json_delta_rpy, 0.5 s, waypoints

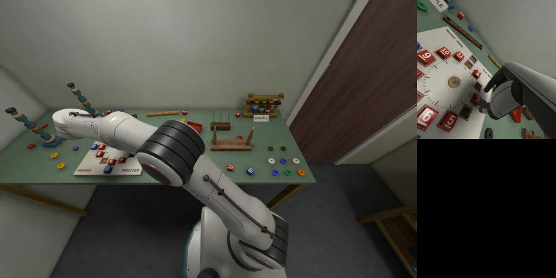R 473 542 843, -1 -26 -96, 100 0 -1, 16, tips 22 41 176, 22 96 178, 9 61 104, -14 57 92, -30 55 83. Base. Head 0 50. Camera 18 159 1409, 64 0 -77, 0 -100 0

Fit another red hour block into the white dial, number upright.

{"arm": {"position": {"x": 98.1, "y": -93.9, "z": 39.4}, "rotation": {"roll": -0.7, "pitch": -0.1, "yaw": 10.6}, "grip": 0.13, "thumb": {"thumb_x": 0.0, "thumb_y": -2.8, "thumb_z": 0.2}, "index": {"index_x": -1.1, "index_y": -0.9, "index_z": 0.3}, "middle": {"middle_x": 0.2, "middle_y": 1.0, "middle_z": 1.7}, "ring": {"ring_x": 0.0, "ring_y": 0.0, "ring_z": 1.2}, "little": {"little_x": 0.5, "little_y": -0.2, "little_z": 1.1}}, "base": {"forward": 0.0, "left": 0.2, "turn_left": 0.0}, "head": {"pan": 0.1, "tilt": 0.0}}
